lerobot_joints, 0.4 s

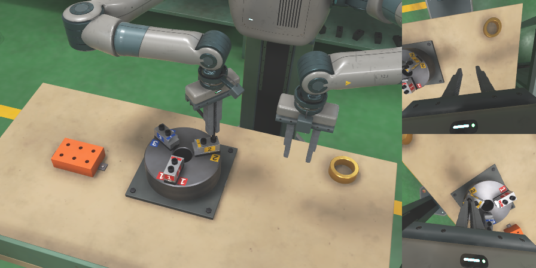R joints 92 28 -85 117 -86 94 42, 502 -74 162, 0 0 -100, 75 -67 -1, 8. L joints 108 36 -103 113 103 -83 -106, 548 156 193, 0 0 -100, 0 100 0, 42. Torso joints 725. Base. Camera 1361 171 1137, -63 -20 -75, -30 95 -1
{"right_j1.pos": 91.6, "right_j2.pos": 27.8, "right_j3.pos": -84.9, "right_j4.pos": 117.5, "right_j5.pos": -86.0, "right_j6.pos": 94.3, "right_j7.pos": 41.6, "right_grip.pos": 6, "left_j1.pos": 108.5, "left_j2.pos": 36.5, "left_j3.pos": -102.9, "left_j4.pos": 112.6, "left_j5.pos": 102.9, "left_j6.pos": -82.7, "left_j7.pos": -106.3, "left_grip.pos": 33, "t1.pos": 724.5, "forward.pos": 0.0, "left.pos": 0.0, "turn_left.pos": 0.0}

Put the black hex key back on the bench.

{"right_j1.pos": 92.4, "right_j2.pos": 29.0, "right_j3.pos": -83.9, "right_j4.pos": 117.0, "right_j5.pos": -85.0, "right_j6.pos": 95.3, "right_j7.pos": 33.5, "right_grip.pos": 0, "left_j1.pos": 108.5, "left_j2.pos": 36.4, "left_j3.pos": -102.9, "left_j4.pos": 112.6, "left_j5.pos": 102.9, "left_j6.pos": -82.7, "left_j7.pos": -106.3, "left_grip.pos": 33, "t1.pos": 724.5, "forward.pos": -0.2, "left.pos": 0.0, "turn_left.pos": 0.0}
